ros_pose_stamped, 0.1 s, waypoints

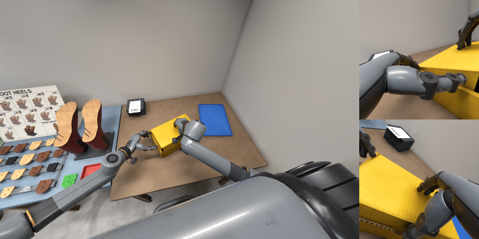R 470 -133 103, 9 1 -100, 99 8 9, 85, tips 18 -2 124, 28 97 125, 6 101 124, -17 96 121. L 481 55 63, 14 -58 -80, -93 21 -31, 66, tips 90 -11 100, 29 -101 122, 6 -86 124, -16 -86 121. Base. Head -17 52. Camera 119 -21 683, 59 -19 -78, -30 -95 0
right_pose: {position: {x: 0.4703, y: -0.1329, z: 0.1030}, orientation: {x: 0.679, y: 0.733, z: 0.033, w: 0.031}}
right_gripper: {position: 0.0849}
right_thumb: {thumb_x: 0.0176, thumb_y: -0.0020, thumb_z: 0.1235}
right_index: {index_x: 0.0282, index_y: 0.0974, index_z: 0.1250}
right_middle: {middle_x: 0.0056, middle_y: 0.1013, middle_z: 0.1243}
right_ring: {ring_x: -0.0169, ring_y: 0.0956, ring_z: 0.1214}
left_pose: {position: {x: 0.4812, y: 0.0546, z: 0.0635}, orientation: {x: 0.560, y: -0.768, z: 0.290, w: 0.118}}
left_gripper: {position: 0.0660}
left_thumb: {thumb_x: 0.0903, thumb_y: -0.0108, thumb_z: 0.0997}
left_index: {index_x: 0.0286, index_y: -0.1006, index_z: 0.1225}
left_middle: {middle_x: 0.0056, middle_y: -0.0861, middle_z: 0.1245}
left_ring: {ring_x: -0.0161, ring_y: -0.0864, ring_z: 0.1211}
base: {forward: 0.0000, left: 0.0000, turn_left: 0.000}
head: {pan: -0.301, tilt: 0.902}

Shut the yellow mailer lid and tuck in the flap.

right_pose: {position: {x: 0.4591, y: -0.1345, z: 0.0934}, orientation: {x: 0.682, y: 0.730, z: -0.027, w: -0.026}}
right_gripper: {position: 0.0760}
right_thumb: {thumb_x: 0.0181, thumb_y: 0.0008, thumb_z: 0.1239}
right_index: {index_x: 0.0282, index_y: 0.0947, index_z: 0.1256}
right_middle: {middle_x: 0.0056, middle_y: 0.0913, middle_z: 0.1253}
right_ring: {ring_x: -0.0170, ring_y: 0.0966, ring_z: 0.1214}
left_pose: {position: {x: 0.4805, y: 0.0524, z: 0.0556}, orientation: {x: 0.561, y: -0.770, z: 0.276, w: 0.127}}
left_gripper: {position: 0.0636}
left_thumb: {thumb_x: 0.0907, thumb_y: -0.0110, thumb_z: 0.0991}
left_index: {index_x: 0.0285, index_y: -0.0961, index_z: 0.1236}
left_middle: {middle_x: 0.0056, middle_y: -0.0865, middle_z: 0.1241}
left_ring: {ring_x: -0.0159, ring_y: -0.0858, ring_z: 0.1213}
base: {forward: -0.0001, left: 0.0000, turn_left: 0.001}
head: {pan: -0.298, tilt: 0.900}
